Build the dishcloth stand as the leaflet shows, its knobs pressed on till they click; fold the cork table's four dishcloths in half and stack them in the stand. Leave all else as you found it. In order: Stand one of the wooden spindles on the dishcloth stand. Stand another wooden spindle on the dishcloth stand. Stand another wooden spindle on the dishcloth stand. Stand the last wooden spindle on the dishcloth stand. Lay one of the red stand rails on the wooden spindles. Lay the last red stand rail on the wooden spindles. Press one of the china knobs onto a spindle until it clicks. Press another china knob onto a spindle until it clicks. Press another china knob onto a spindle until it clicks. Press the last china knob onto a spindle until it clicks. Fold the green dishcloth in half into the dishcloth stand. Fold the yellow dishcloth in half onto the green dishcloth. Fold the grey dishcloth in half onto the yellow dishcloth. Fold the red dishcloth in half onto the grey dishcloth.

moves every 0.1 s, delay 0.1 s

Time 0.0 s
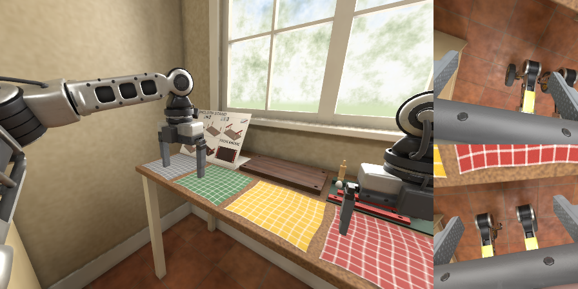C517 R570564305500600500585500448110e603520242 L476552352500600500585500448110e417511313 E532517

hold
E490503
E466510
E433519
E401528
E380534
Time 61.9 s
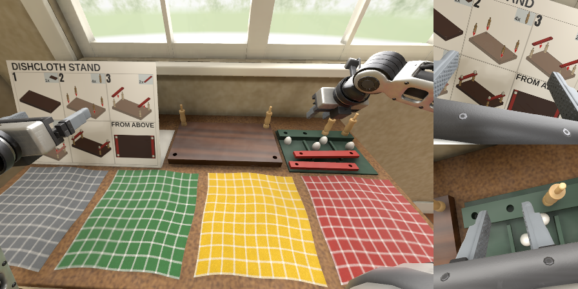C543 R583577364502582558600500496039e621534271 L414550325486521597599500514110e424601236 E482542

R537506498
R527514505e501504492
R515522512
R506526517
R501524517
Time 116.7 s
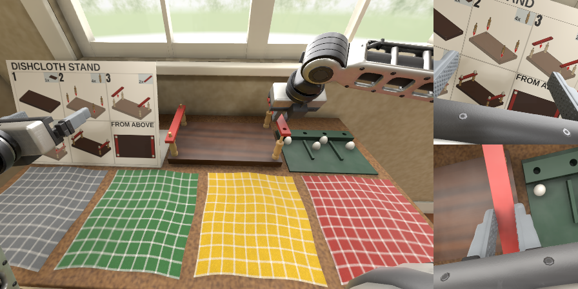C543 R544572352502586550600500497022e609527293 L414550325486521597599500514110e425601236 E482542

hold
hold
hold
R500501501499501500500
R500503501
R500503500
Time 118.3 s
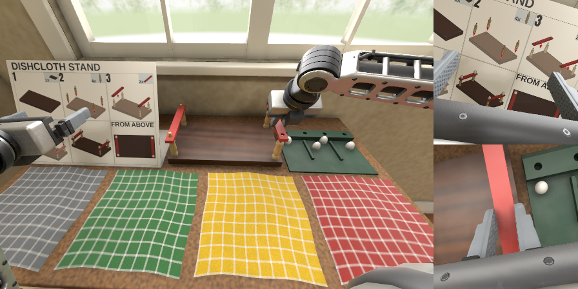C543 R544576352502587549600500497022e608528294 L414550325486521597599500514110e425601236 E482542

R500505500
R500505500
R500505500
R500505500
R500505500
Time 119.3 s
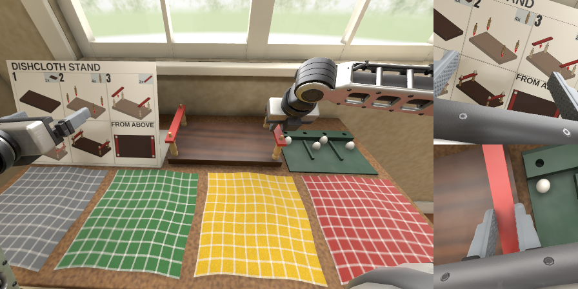C543 R544580352502587550600500497022e608529294 L414550325486521597599500514110e425601236 E482542

hold
R501502500499500500511
R501501500
hold
hold
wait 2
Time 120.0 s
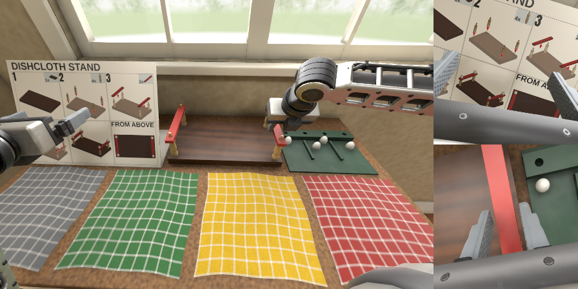C543 R544580352502587549600500497033e608529294 L414550325486521597599500514110e425601236 E482542

R499495497
R499489494
R500483491
R500481489
R500483490
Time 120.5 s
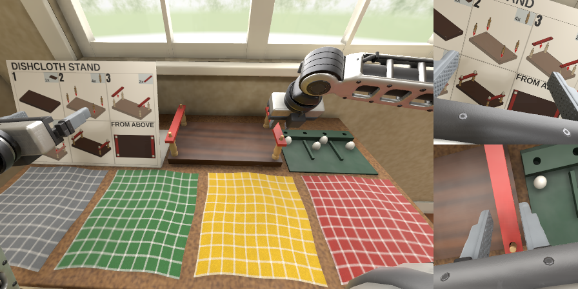C543 R544573348502587549600500497033e609528293 L414550325486521597599500514110e424601236 E482542

R500488493
R500494496
R499498499
hold
hold
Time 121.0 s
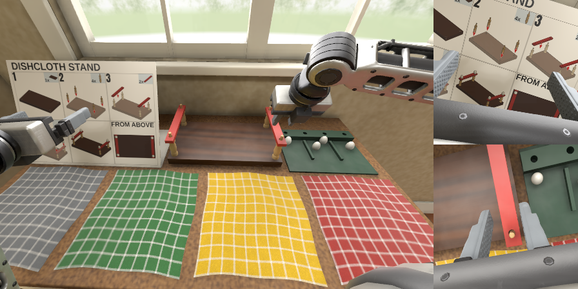C543 R544570346502587549600500497033e610528292 L414550325486521597599500514110e425601236 E482542

R504500500
R509500499
R514500499
R518500498501501500503
R523500498
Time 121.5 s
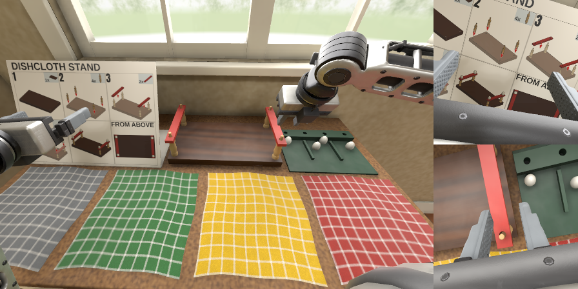C543 R549570346502587550600500496035e612528289 L414550325486521597599500514110e425601236 E482542

R528501498
R532505499501500500500
R536509501
R541511502502500500500
R545513502502500500500
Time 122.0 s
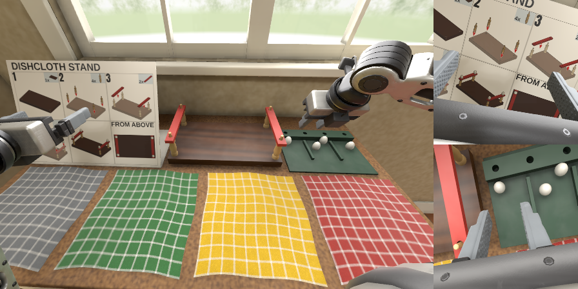C543 R566573346502586551600500496036e620533275 L414550325486521597599500514110e425601236 E482542

R546513501502500499500e509512462
R546513502502500499500
R545513502502500500500
R546513501502500500500
R546513502503500500500
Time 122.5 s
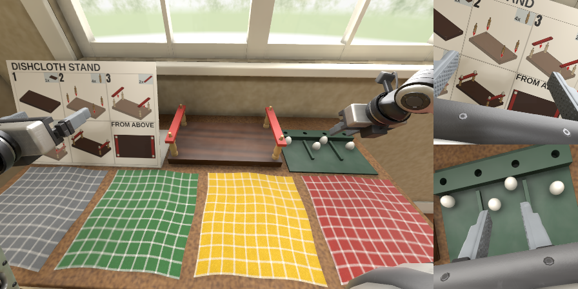C543 R594581347502583555600500496036e625539252 L414550325486521597599500514110e425601236 E482542

R544514502e500507482
R536516504502501500500
R525518507
R513522510
R504524512
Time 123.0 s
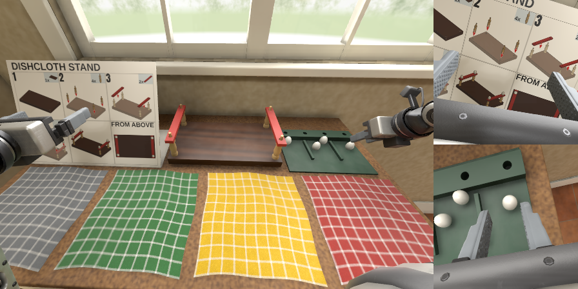C543 R611590350502582557600500496036e625540248 L414550325486521597599500514110e424601236 E482542

R501522511500500499500
R500517509
R500512507
R500509505
R500505503
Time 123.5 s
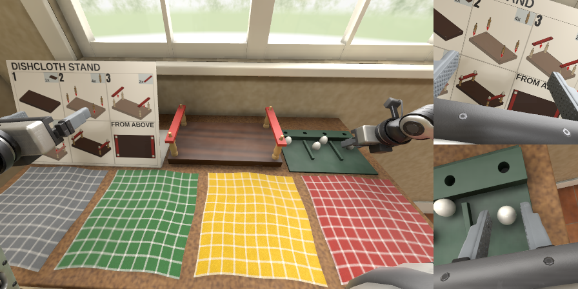C543 R611599355503582557600499496036e625538255 L414550325486521597599500514110e425601236 E482542

hold
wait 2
R501500500500500500493
R501501501
hold
hold
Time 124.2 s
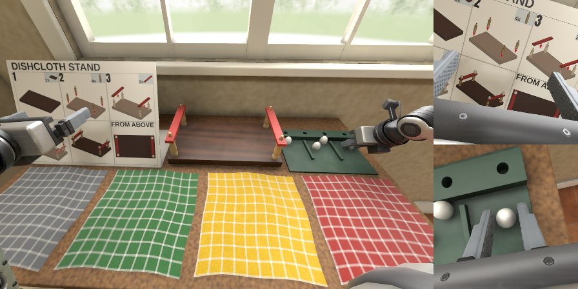C543 R611600355503582557600499496029e625538255 L414550325486521597599500514110e425601236 E482542

hold
hold
hold
R500500500500500500470
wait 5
R500498500
R500496500
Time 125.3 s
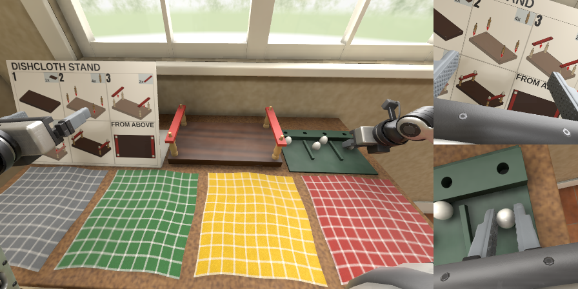C543 R611600355503582557600499496021e625538255 L414550325486521597599500514110e425601236 E482542

R500494500
R499493500
R499491500
R500490500
R500490500
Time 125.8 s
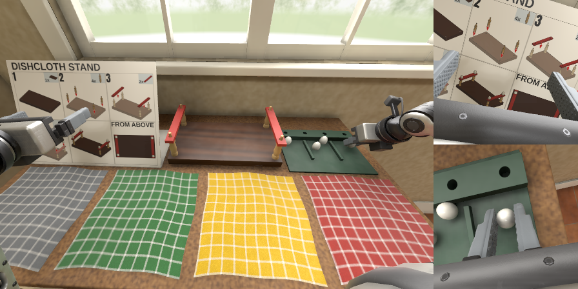C543 R611596355503582557600499496021e625538254 L414550325486521597599500514110e425601236 E482542

R500492500
R500494501
R500496501
R500498500
hold
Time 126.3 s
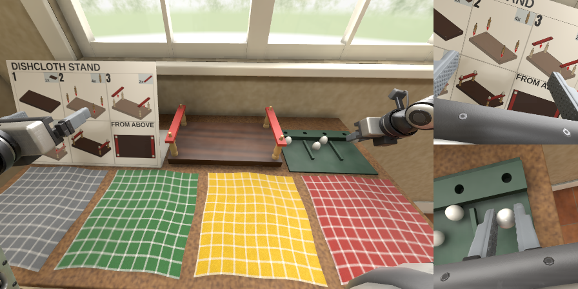C543 R611592355503582557600499496021e625538254 L414550325486521597599500514110e425601236 E482542

hold
R499496501
R497491502
R494485503
R493481505
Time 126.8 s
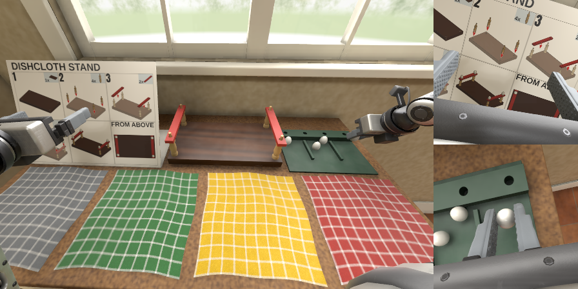C543 R610589356503582557600499496021e625538255 L414550325486521597599500514110e425601236 E482542

R491476506e499502507
R489472507
R484470509
R478473511
R470482513
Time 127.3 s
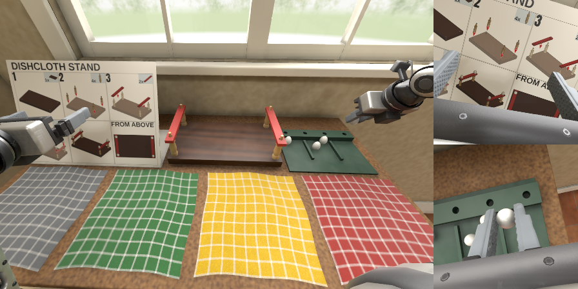C543 R603575360503582557600499496021e624538259 L414550325486521597599500514110e424601236 E482542

R463490515
R460495516
R459495516
R459495515
R460495515
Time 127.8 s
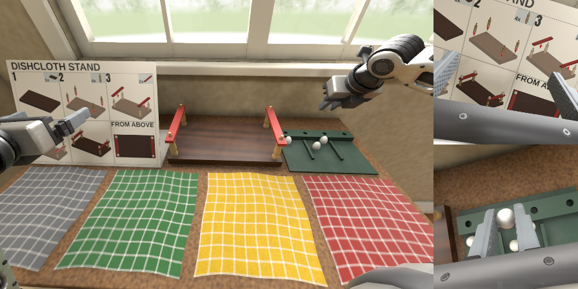C543 R580570369503582557600499496021e618532278 L414550325486521597599500514110e424601236 E482542

R460496516
R459496516e480487531
R459496515
R460496513
R463500510
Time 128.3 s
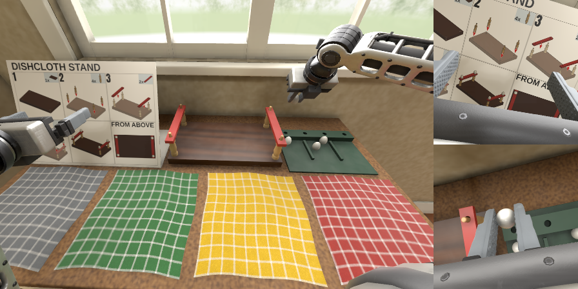C543 R560568377503582557600499496021e610527292 L414550325486521597599500514110e425601236 E482542

R468501508
R475503506
R483506504
R491508502
R497508501
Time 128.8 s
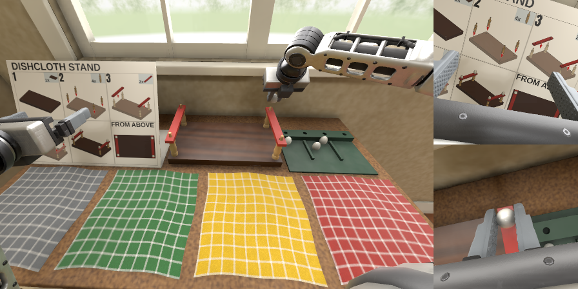C543 R546570380503582557600499496021e600526302 L414550325486521597599500514110e425601236 E482542

R499505500
R500502500
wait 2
R501501500
R501503500
R500504500
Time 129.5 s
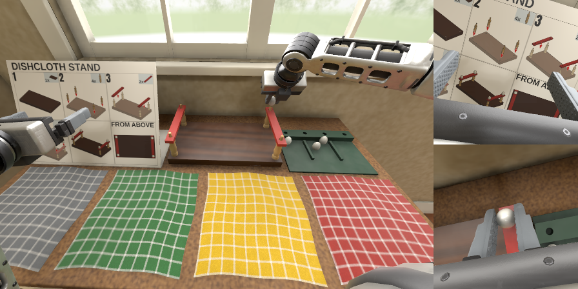C543 R545572380503582557600499496021e599526303 L414550325486521597599500514110e425601236 E482542

R500504500
R500503500
R500503500
R500503500
R500504500
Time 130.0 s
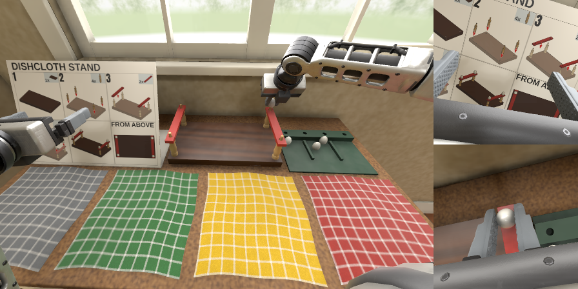C543 R545574381503582558600500496021e599527303 L414550325486521597599500514110e425601236 E482542

hold
R500505500
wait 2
R500504500
R501502500
R501500500
R500499500
hold
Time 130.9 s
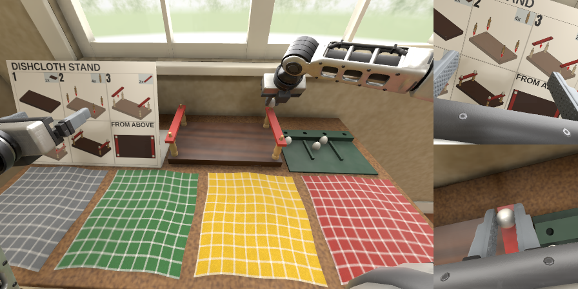C543 R545573380503582557600499496021e599527303 L414550325486521597599500514110e425601236 E482542

R500499499
R500499499
hold
R500501500
R500502500
R500502500
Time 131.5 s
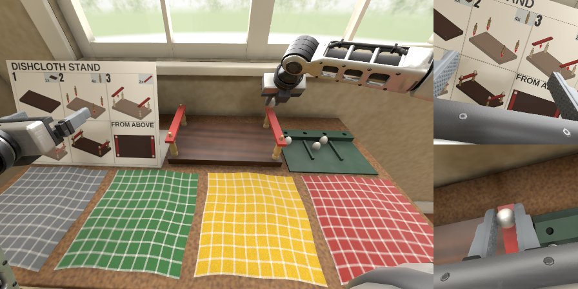C543 R545573380503582557600499496021e600527303 L414550325486521597599500514110e425601236 E482542

R500502500
hold
hold
hold
R500501500
R500503500
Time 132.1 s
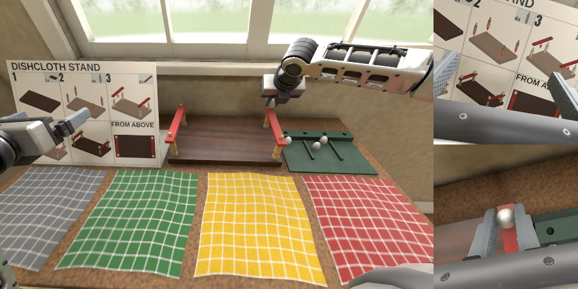C543 R545574380503582557600499496021e600527303 L414550325486521597599500514110e425601236 E482542

R500504500
R500504500
R500504500
R500504500
R500503500
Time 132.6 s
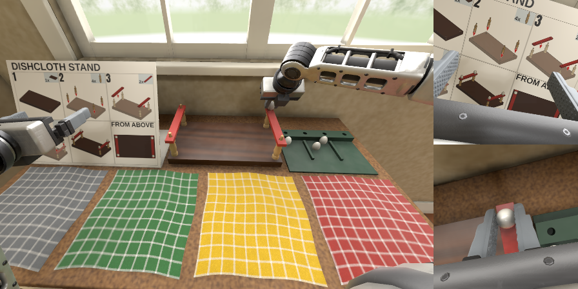C543 R545576380503582557600499496021e599528303 L414550325486521597599500514110e425601236 E482542

R500503500
R500504500
R500505500e501498499
hold
hold
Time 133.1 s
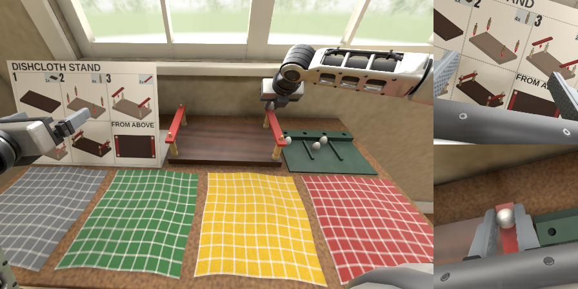C543 R545577380503581558600500496021e600528303 L414550325486521597599500514110e425601236 E482542

hold
R500506500
hold
R501507500
R501508500
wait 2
R501509500
R501510500
hold
R501511500
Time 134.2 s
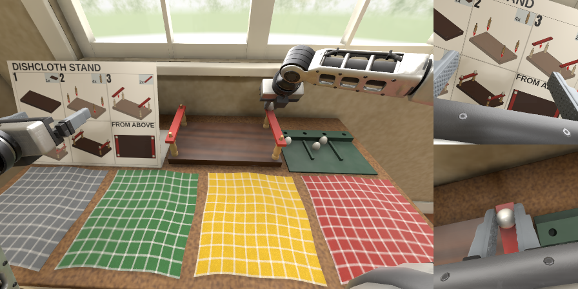C542 R545577380503581559600500496021e600528303 L414550325486521597599500514110e425601236 E482542

hold
hold
R501511500
hold
R501512501
R501513501
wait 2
R501511500
R501509500
